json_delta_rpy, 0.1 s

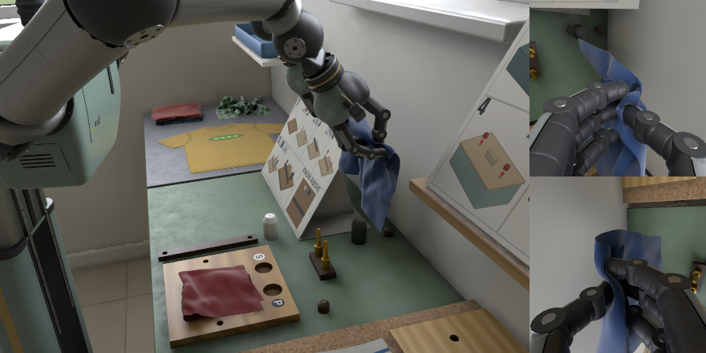R 626 -146 345, 55 12 -83, -81 -19 -56, 0, tips 0 -9 143, 23 -1 144, 0 9 147, -23 -4 144. L 594 13 352, 55 11 -83, 82 15 56, 0, tips 0 13 144, 23 0 145, 0 -5 147, -23 4 144. Base. Camera 435 -907 662, 0 90 -43, 100 -3 -6

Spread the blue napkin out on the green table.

{"right": {"position": {"x": -1.8, "y": -0.7, "z": 8.4}, "rotation": {"roll": 0.4, "pitch": -1.6, "yaw": -0.2}}, "left": {"position": {"x": -1.7, "y": 0.4, "z": 7.2}, "rotation": {"roll": 0.2, "pitch": -1.6, "yaw": 0.3}}}
